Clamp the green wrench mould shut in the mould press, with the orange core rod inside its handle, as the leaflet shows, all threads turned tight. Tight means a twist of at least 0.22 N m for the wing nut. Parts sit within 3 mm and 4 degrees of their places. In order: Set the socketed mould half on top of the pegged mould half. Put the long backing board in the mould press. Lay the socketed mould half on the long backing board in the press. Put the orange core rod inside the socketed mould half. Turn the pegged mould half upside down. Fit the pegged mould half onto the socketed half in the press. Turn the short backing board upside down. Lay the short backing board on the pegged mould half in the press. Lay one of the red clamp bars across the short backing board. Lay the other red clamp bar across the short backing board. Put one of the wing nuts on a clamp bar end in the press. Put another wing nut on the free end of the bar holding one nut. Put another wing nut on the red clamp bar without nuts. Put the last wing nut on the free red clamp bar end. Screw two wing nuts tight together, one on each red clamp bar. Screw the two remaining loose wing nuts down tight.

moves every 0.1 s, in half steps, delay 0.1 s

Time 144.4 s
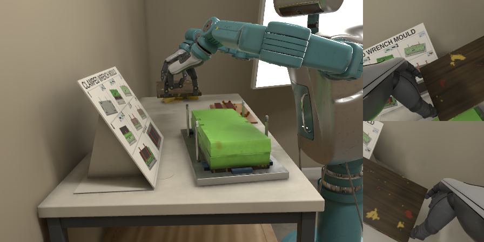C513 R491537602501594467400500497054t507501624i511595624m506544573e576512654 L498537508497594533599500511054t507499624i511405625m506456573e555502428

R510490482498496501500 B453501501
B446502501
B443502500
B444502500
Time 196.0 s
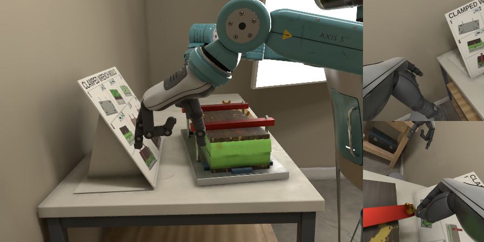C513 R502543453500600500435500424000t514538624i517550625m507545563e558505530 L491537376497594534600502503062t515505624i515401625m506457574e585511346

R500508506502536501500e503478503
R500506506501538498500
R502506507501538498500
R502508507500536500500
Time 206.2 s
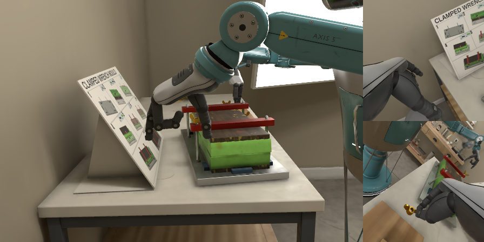C513 R552558559500600501500501400000t514537624i517550625m506544568e614520607 L494537387499594534600501499062t515505624i515401625m506457574e587511353

R498458411498516499500
R497458413500516500500
R495456413499516502500m500500497
R496458411498516501500
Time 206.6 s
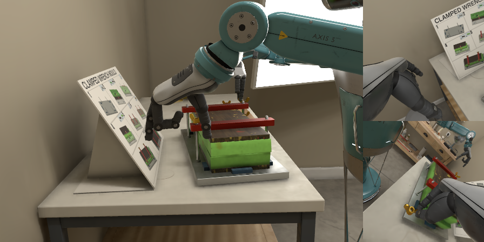C513 R551549540501600501488501401000t514537624i517550625m506544565e608517604 L494537387499594534600501499062t515505624i515401625m506457574e587511353

R498460411498516499500
R498464411500516500500e456470468
R496468411500516500500e455468463
R497474409498516499500e454472459
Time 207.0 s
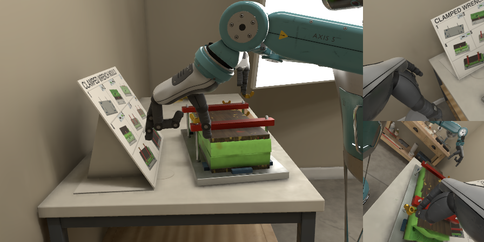C513 R551540521500600501476501403000t514537624i517550625m506544563e599512598 L494537387499594534600502499062t515505624i515401625m506457574e587511353

R495480406498516501500t506521493i503480491m500501500e452472452
R496486405499516502500
R496488405500516500500
R496492403498518499500
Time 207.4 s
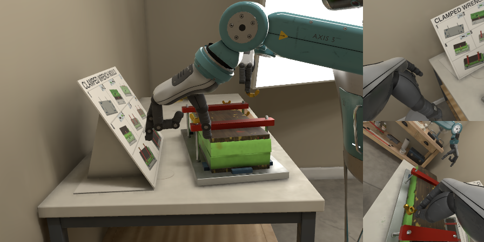C513 R550536500500600501465501406000t514537625i518549625m506545563e588505588 L494537387499594534600501499062t515505624i515401625m506457574e587511353

R496494403498518501500
R498496403499518502500e464468426
R496494403499518502500t506522491e468468421
R496494403500516500500e471470416
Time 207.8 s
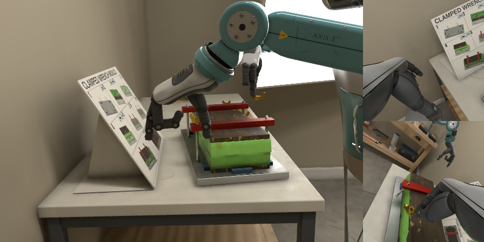C513 R549535479500600500453501412000t514537625i518549625m506545563e578499572 L494537387499594534600502499062t515505624i515401625m506457574e587511353

R495496406500516500500
R496496419499514502500
R498496439498512501500
R500496466
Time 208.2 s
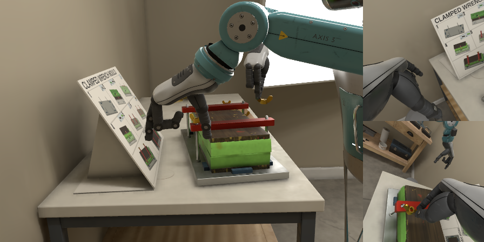C513 R548534460501600501443501417000t514537625i518549625m506545563e573494554 L494537387499594534600501499062t515505624i515401625m506457574e587511353

hold
hold
Rt507522491i503481491
R500502500
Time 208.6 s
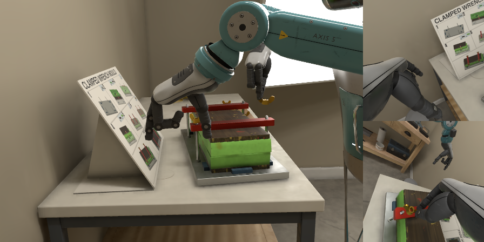C513 R548534458500600500442500419000t514537625i518549625m506545563e573493550 L494537387499594534600502499062t515505624i515401625m506457574e587511353

R501510498
R501520496
R500530492
R500534492
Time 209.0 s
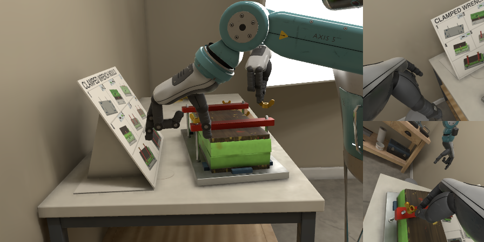C513 R548537457500600500442500419000t515537624i517550625m506545563e572494549 L494537387499594534600502499062t515505624i515401625m506457574e587511353

R501528496
R502518499
R500512500
R500510500e502494501
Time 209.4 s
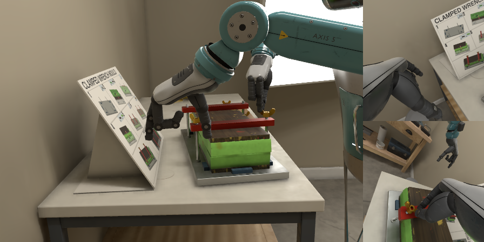C513 R548542456500600500442500419000t516538624i517550625m506545563e571497549 L494537387499594534600501499062t515505624i515401625m506457574e587511353

Re502494501
hold
Rt506520493
hold
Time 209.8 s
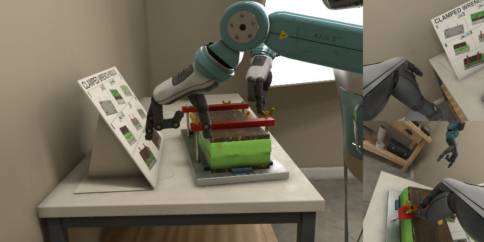C513 R548542456500600500442500419000t515538624i517551625m506545563e572496549 L494537387499594534600502499062t515505624i515401625m506457574e587511353

R502502501
R501490502
R501474502
R498460506
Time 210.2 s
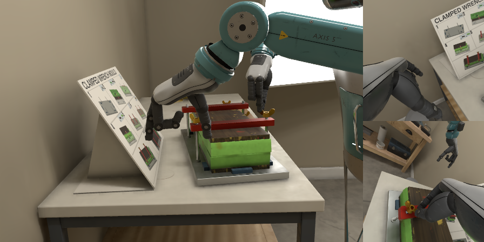C513 R548541457501600500442500419000t516538625i517551625m506545563e572496549 L494537387499594534600501499062t515505624i515401625m506457574e587511353

R497456510
R498472506
R499490502
hold
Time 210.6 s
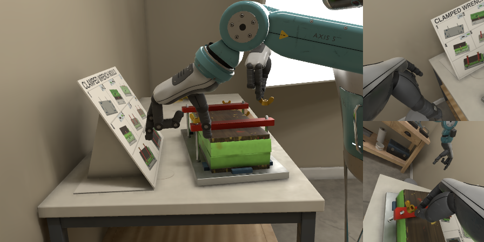C513 R548534458500600500442500419000t516538625i517551625m506545563e573493550 L494537387499594534600502499062t515505624i515401625m506457574e587511353

hold
R500510500
R501522498
R501532498
R503536497
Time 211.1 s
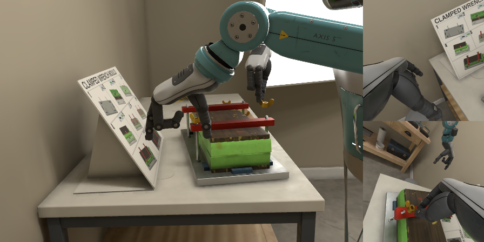C513 R548536458500600500442500419000t516538625i517551625m506545563e572494550 L494537387499594534600502499062t515505624i515401625m506457574e587511353

R503530497
R501520498
R500512500
R500510500
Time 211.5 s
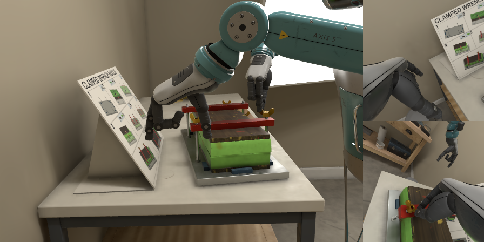C513 R548542457500600500442500419000t516538625i517551625m506545563e571497550 L494537387499594534600501499062t515505624i515401625m506457574e587511353

hold
hold
R500506500
R500510500500502500500
R499510502500510500500t505521491
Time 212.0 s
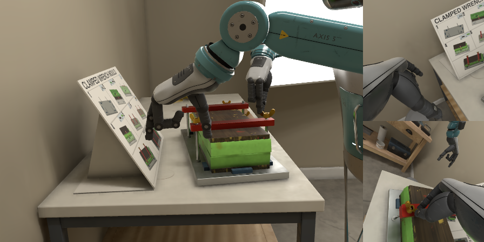C513 R548543457500600499442500419000t516537625i517550625m506545563e571498550 L495537387499594534600502499062t515505624i515401625m506457574e587511353

R499510502502518501500
R501510504502526501500e504480493
R500508506500532500500
R500508506500536500500
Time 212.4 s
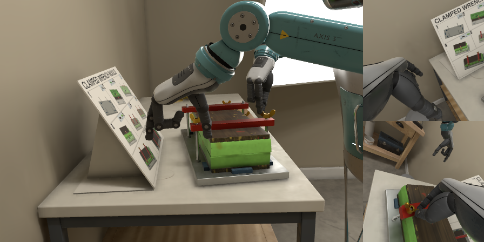C513 R549543458500600499431499428000t515537624i517550625m506545563e572495549 L495537387499594534600502499062t515505624i515401625m506457574e587511353

R500508506502538499500
R502508507502536499500
R502508507502536501500
R503508505502532501500
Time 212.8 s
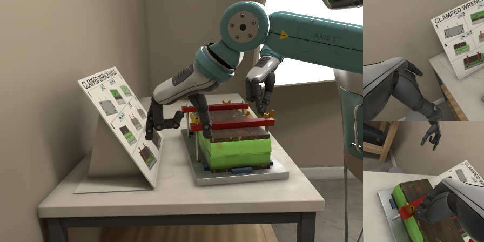C513 R549543459500600499414500449000t515537624i517550625m506545563e573492546 L495537387499594534600502499062t515505624i515401625m506457574e587511353

R501508504500524500500t504516495i503485494
R501508504500514500500t501505498i501495498
Rt500499500i500501500
R499508502502500499500t500499500i500502500
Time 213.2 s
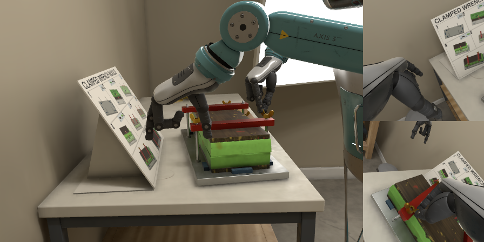C513 R550543459500600499408499462000t515536625i517549625m506545563e573490543 L495537387499594534600502499062t515505624i515401625m506457574e587511353

R499508502t501499500i500503501
Rt501499499i500504500
Rt501496499i499510500m500500502
Rt500491500i498516499m500499505
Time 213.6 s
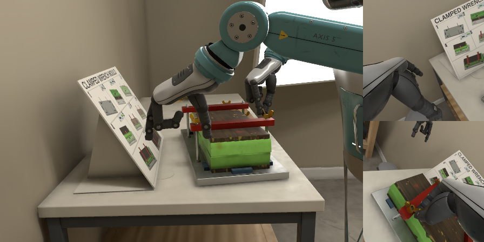C513 R549544459500600500408500462000t515533624i517551625m506545563e573490543 L494537387499594534600501499062t515505624i515401625m506457574e587511353

Rt500493500i498517498m500498507
Rt500497500i499509500m500499507
R500494500t500501500i499502501m500501504 L500500500
R500464500t500502500m500501503e508478502
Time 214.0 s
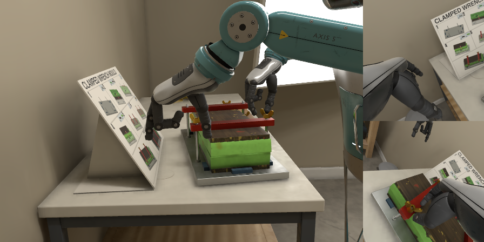C513 R550544459500600500408500462013t515527624i515567625m506543571e573490543 L494537387499594534600502499062t515505624i515401625m506457574e587511353

R500438500i500498500m500500502e514466502
R500454500m500500502
R500484500
Rm500500502
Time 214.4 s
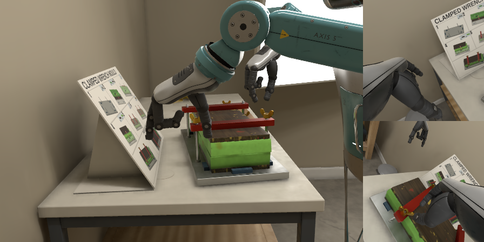C513 R550535459500600500408500462011t515528624i515565625m507544573e575485543 L495537387499594534600502499062t515505624i515401625m506457574e587510353

hold
R501500502
R502496513500494500500t500504499i500496499m500500499 L500496500
R506494527500486500500t500501500i500499500m499500500 L500492500
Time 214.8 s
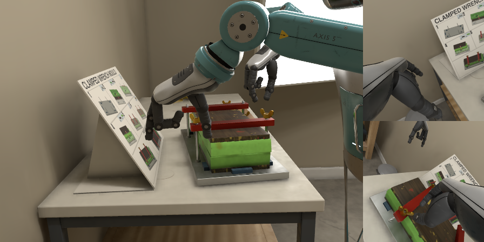C513 R550535460500600500408500461011t515528624i515565625m507544575e575485543 L494537387499594534600501499062t515505624i515401625m506457574e587510353

R514496544500474500500t500503499i500497499m500500499 L499490502
R515500559500468500500t501506499i501495499m500500497 L500488500
R517502566500464500500t500499500i500501500m500500501 L500488500
R517502566501464498500m500500501 L500488500
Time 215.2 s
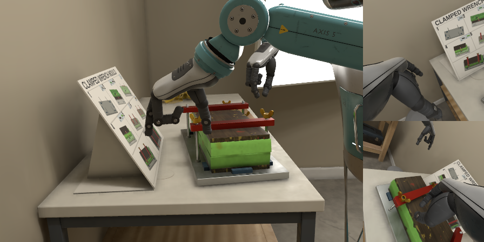C513 R552535470500600500417500444004t516533623i516560624m506544572e576488555 L494535387499594534600502499062t515505624i515401625m506457574e587510354

R518502564501464498500t499496501i499504501e525522581 L500488500
R518504564501464498500 L500488500
R517504566500464500500 L500488500
R517502566500464500500 L500488500
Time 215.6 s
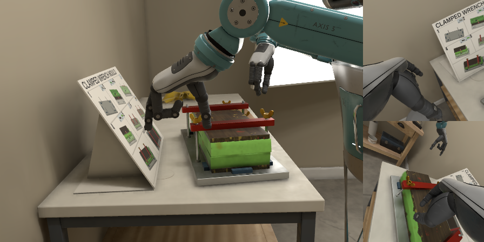C513 R556535484500600500436500423010t515529624i515564625m506544574e581494573 L494532387499594534600502499062t515505624i515401625m506457574e587510354

R517502566501462498500 L500490500
R517504566501462498500 L500490500
R517504566501464498500 L500488500
R517502566502464501500 L500488500
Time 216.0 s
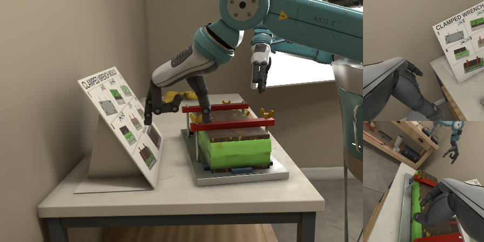C513 R560536499500600499459499409010t515529624i515564625m506544574e589502588 L494530387499594534600502499062t515505624i515401625m506457574e586509354

R518502564502464501500 L500488500
R516504564501464498500e536520534 L500488500
R515504565501462498500 L499488502
R517502566501462498500 L499488502
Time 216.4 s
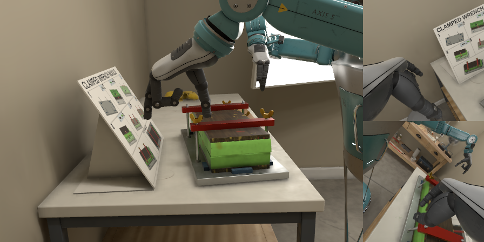C513 R564536513500600499485499401010t515529624i515564625m506544574e597507597 L494527387499594534600501499062t515505624i515401625m506457574e585508355

R517502566502464501500 L500488500
R517504566502464501500 L500488500
R517504566502464499500 L500488500
R516502564501464498500 L500490500
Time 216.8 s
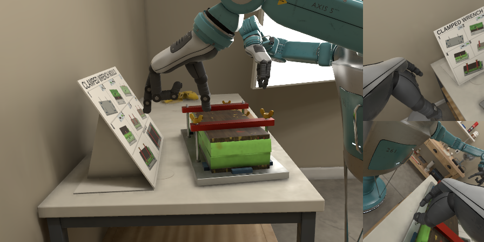C513 R568537527500600499512499401010t515529624i515564625m506544574e604512602 L494524387499594534600502499062t515505624i515401625m506457574e585507355

R513502554501470498500 L500490500
R510502541502476501500e511496505 L500490500
R506502523502486501500 L500492500
hold
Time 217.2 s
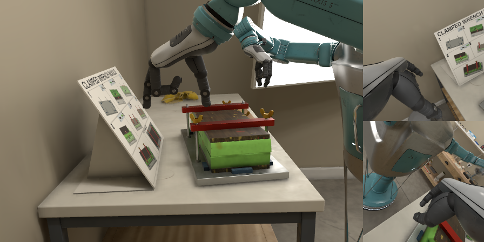C513 R571537538500600499532499405010t515529624i515564625m506544574e608513604 L494522387499594534600501499062t515505624i515401625m506457574e584507356

hold
hold
B502497499
B507488498
B513475496
